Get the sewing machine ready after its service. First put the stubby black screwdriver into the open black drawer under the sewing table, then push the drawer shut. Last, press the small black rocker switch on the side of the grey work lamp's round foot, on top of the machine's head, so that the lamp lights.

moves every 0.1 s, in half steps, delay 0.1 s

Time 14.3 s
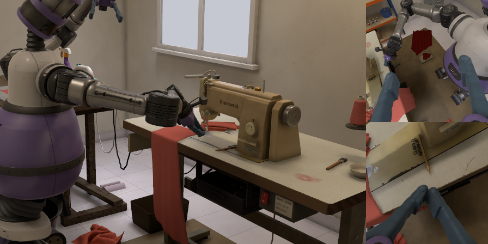C515 R522623707552574543512544411000e488581604 L425526742517562423405489470100e365549810

R516410561495474491500e519466540
R519414563495474491500
R522418566495472491500
R525422568496472492500
R529426571497474490500
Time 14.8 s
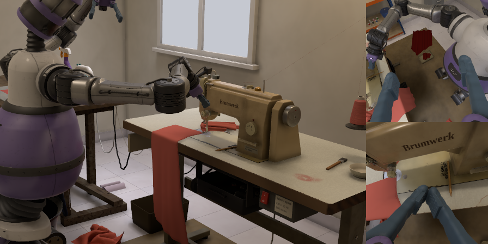C515 R527602723546572551536537415000e493573618 L425526742518562423405489470100e365549810

R532432576496474489500
R537438580496474489500
R542450583496474489500
R546464587496474489500
R549480589496472489500
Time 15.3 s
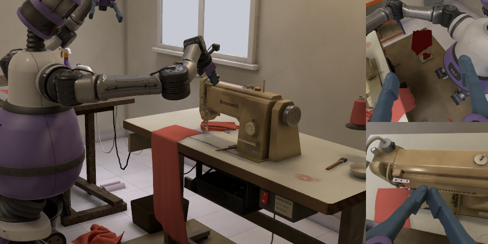C515 R538584748538571559562529427000e495567641 L425526742518562423405489469100e365549810

R551498588496474489500
R543510569496480492500
R531514547498486493500
R518510522
hold
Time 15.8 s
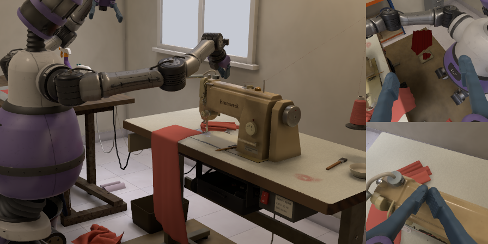C515 R547585764531571563575522438000e491567662 L425526742518562423405489469100e365549810

R501502498
hold
hold
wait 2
R501502498
hold
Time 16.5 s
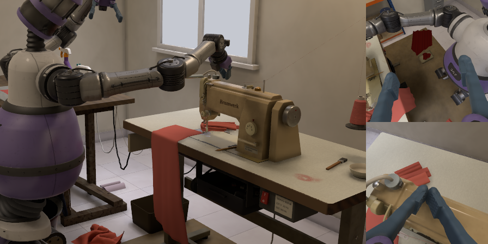C515 R548586764532571563575522437000e491567662 L425526742518562423405489470100e365549810

hold
hold
R495504516
R490510533
R484510536
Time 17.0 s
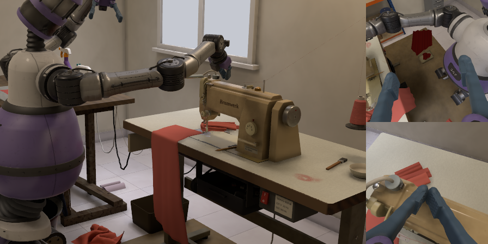C515 R547587768532571563575522437000e490567665 L425526742517562423405489470100e365549810

R486506527
R487500520
R488496516
R487494513
R491494511
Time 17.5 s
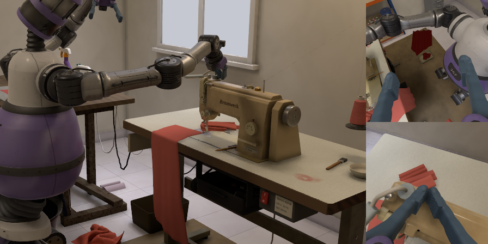C515 R544587772532571563574522437000e488567669 L425526741517562423405489470100e365549810

R490492513
hold
hold
hold
R503490492
